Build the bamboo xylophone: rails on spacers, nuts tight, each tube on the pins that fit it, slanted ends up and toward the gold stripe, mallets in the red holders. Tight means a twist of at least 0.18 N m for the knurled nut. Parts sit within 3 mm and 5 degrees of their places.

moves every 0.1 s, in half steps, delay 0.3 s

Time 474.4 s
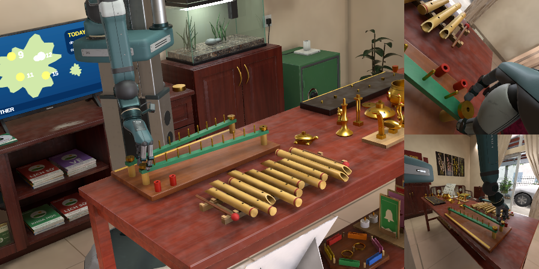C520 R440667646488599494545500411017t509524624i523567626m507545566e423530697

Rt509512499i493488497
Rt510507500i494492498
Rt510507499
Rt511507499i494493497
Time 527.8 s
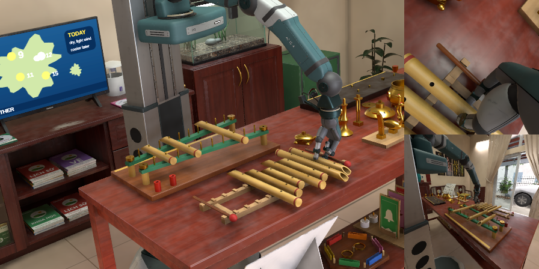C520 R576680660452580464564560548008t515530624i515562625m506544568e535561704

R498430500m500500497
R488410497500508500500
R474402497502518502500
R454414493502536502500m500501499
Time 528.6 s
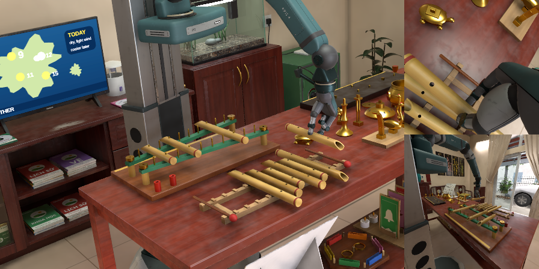C520 R569656659446580473571560536008t515530624i515562625m506544563e531532701

R428500498500558500500
R428500500500558500500
R428500502500558500500
R428500504502558500500
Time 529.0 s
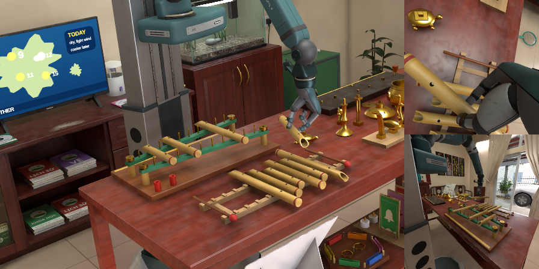C520 R555653659440580493579560509008t515530624i515562625m506545563e526526698

R430500506500556500500
R431500510500556500500
R431498512500558500500
R433500514502558500500
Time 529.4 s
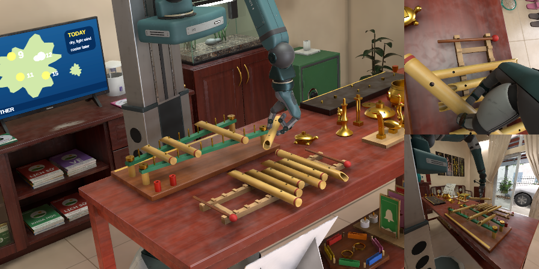C520 R539653660444580521575560472008t515530624i515562625m506545563e516519693

R433500514502556500500
R435500518500556500500
R435498520500558500500
R437498522500558500500
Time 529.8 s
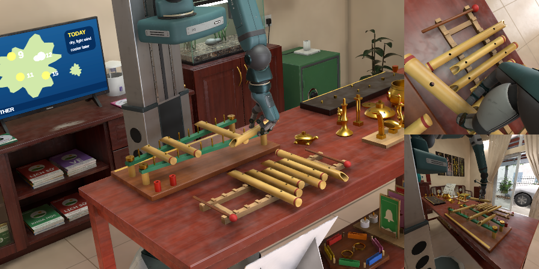C520 R525653664457580542557560444008t515530624i515562625m506545563e507515690

R439500525500558500500
R441500525500556500500
R440500529500556500500
R442500531500556500500
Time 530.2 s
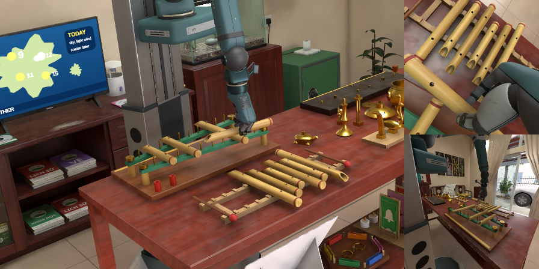C520 R512653668478580556530560426008t515530624i515562625m506545563e499511688

R444500533502556500500
R446500535502556500500
R448500535500558500500
R450500537500558500500
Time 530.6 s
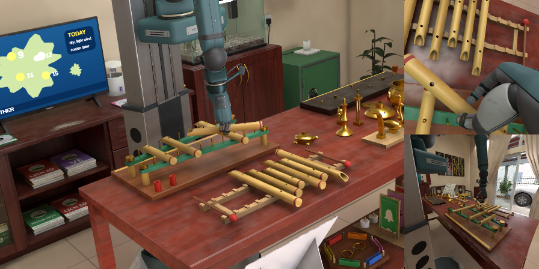C520 R501653674502580560498560420008t515530624i515562625m506545563e490508686

R452500539500556500500
R454500541500556500500
R458500542500554500500
R462500540500550500500
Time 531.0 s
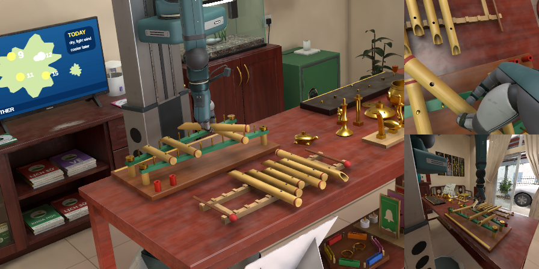C520 R491653682526580554465560428008t515530624i515562625m506545563e481506685

R470504534500540500500
R481512523502526500500
R491518512502514500500
hold
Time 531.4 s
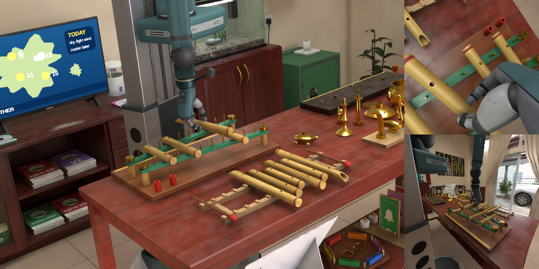C520 R483653689544580541442560445008t515530624i515562625m506545563e474506685

R500504500
hold
hold
R498504498
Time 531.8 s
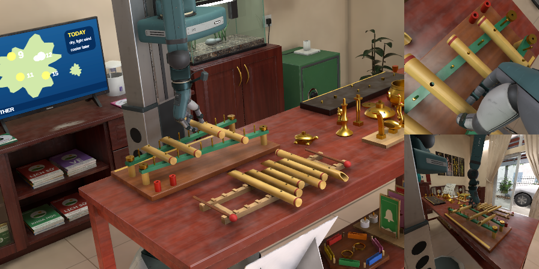C520 R482656691548580537437560451008t515530624i515562625m506545563e473508683

R498510498
R498512498
R498510498
R500510500
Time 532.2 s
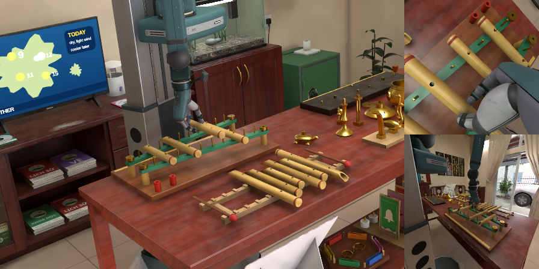C520 R482656691548580537437560451008t515530624i515562625m506545563e473509683

R500512502500502500500
R500516500
R500518500
R500520500
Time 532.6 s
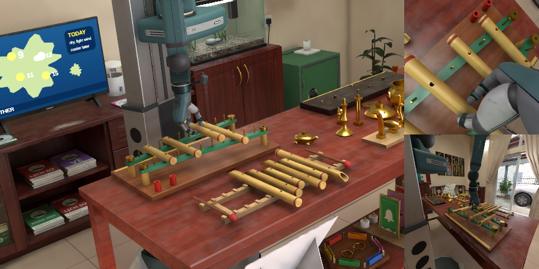C520 R481659691548580537437560451008t515530624i515562625m506545563e473512682

R500522500
R500522500
R500520500
R500512500
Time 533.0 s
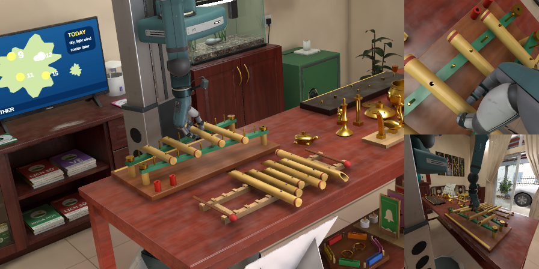C520 R481662691548580537436560452008t516530624i515562625m506545563e473515680

hold
hold
Rt501513496i502488496
Rt500505499i501496499
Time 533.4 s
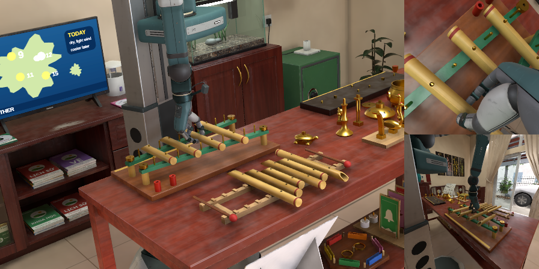C520 R481666691548580537437560452008t515530624i515562625m506545563e473519678

Rt500499500i500501500
Rt500497500i500503500
Rt500495500i500504500
Rt500494500i500506500m500499505
Rt500496500i500504500m500499506
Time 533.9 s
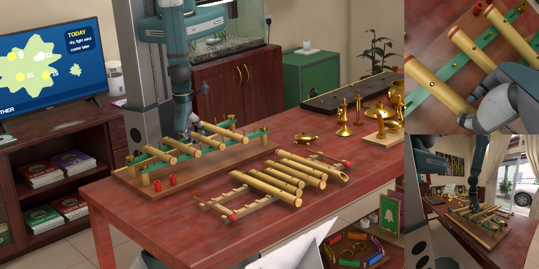C520 R481666691548580537437560452011t515529624i515564625m506545563e473519678

Rm500500506
Ri500501500m500500506
Rm500500505
Rm500499504
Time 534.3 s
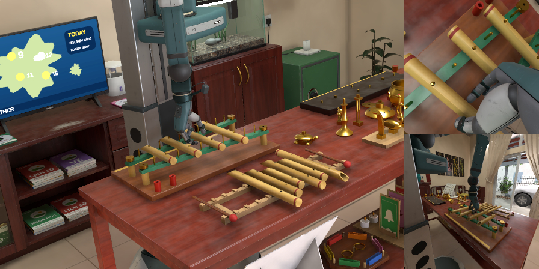C520 R481666691548580537437560452018t515524624i515569625m506544567e473519678

Rm500500502
hold
R500498500
R500490500
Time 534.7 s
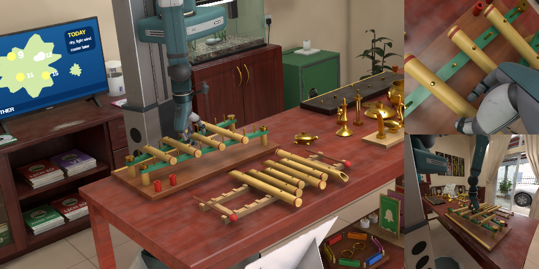C520 R481666691548580537437560452019t515523624i515570625m506543574e473519678

R500476500
R502454496
R507438486
R519448455500498500500
R533468420
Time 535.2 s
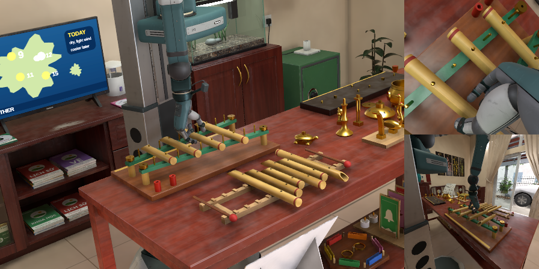C520 R481663691548580537436560452019t515523624i515570625m506543574e473514681

R546486400
R550496395
R554500399
R556500401
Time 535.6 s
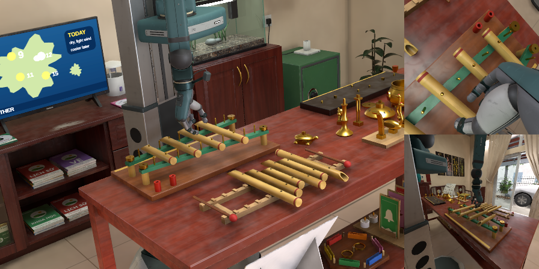C520 R485654682548580537437560451019t515523624i515570625m506543574e476507685

R560500401
R562500401
R566500404
R567500408
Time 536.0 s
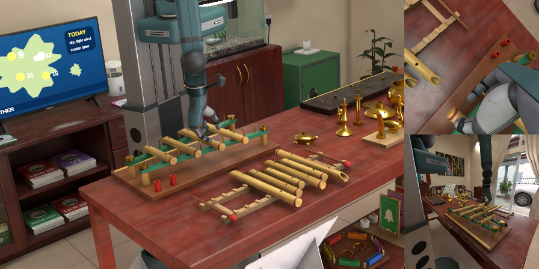C520 R497653659547580537437560451019t515523624i515570625m506543574e485511683

R569500410
R573504412498502500500
R570524422
R562546433
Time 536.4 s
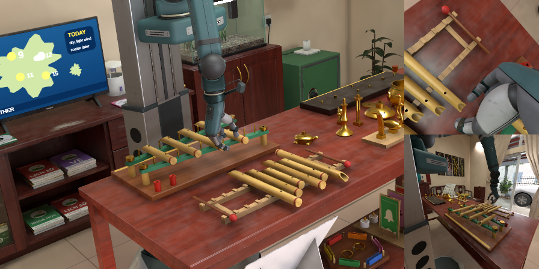C520 R509653641547580538437560451019t515523624i515570625m506543574e490517681

R538566458
R517572479
R504558494
R500536500
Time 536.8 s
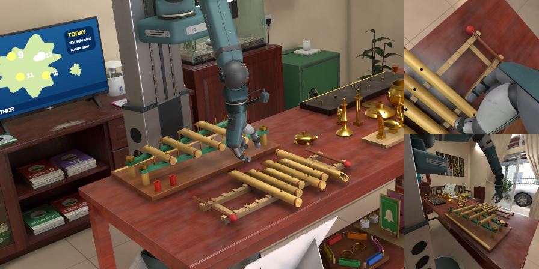C520 R525659624547580537437560452019t515523624i515570625m506543574e497537678

R500516500
hold
hold
hold
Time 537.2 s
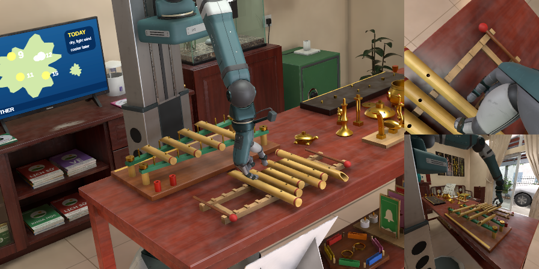C520 R526669623548580537437560452019t515523624i515570625m506543574e498545677

R498510500500502500500
R498522500
R498536502
R498544502
R498540500
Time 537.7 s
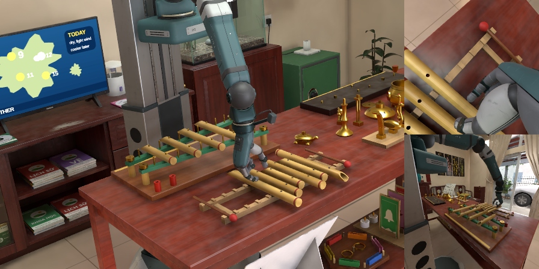C520 R526671623548580536436560452019t515523624i515570625m506543574e498548677

R500530500
hold
R500506500
hold
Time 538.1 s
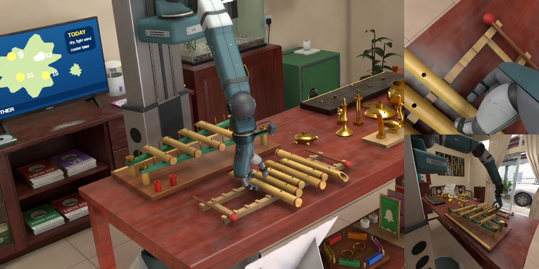C520 R526679623548580536436560452019t515523624i515570625m506543574e497556677

R500500500t500504500i500496500
hold
Rt500504500i500496500
Rt500503500i500496500
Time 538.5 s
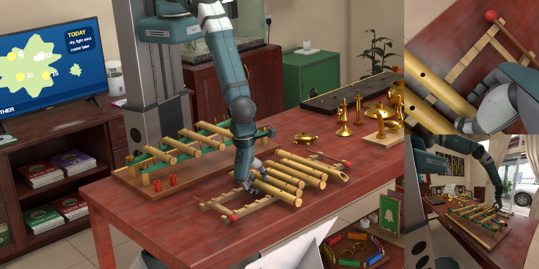C520 R526681623548580536436560452019t515523624i515570625m506543574e497556677

Rt500503500i500496500
Rt500503500i500496500
Rt500499500i500499500
Rt501506498i501494498m500500499
Rt501514496i502487496m500500497
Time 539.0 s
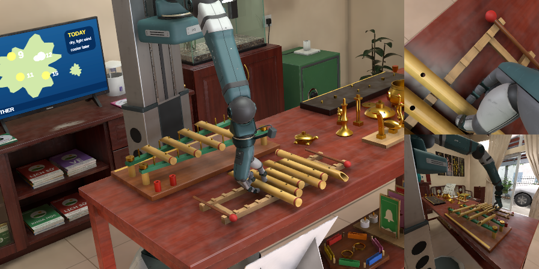C520 R526681623548580536436560452011t515528624i515565625m506543574e497556677

Rt501518495i502484495
Ri502485495m500500497
Ri502484495m500500497
Rt502517495m500500497
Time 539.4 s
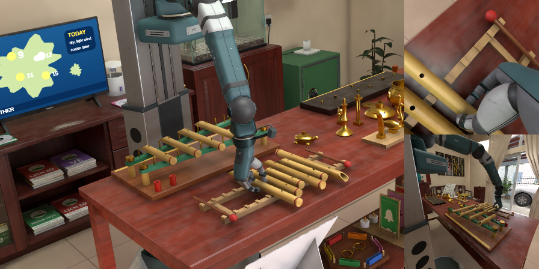C520 R526681623548580536436560452008t515530624i516563625m507544571e497556677

Rm500500497
Rm500500497
R500498500
R500490500m500500497
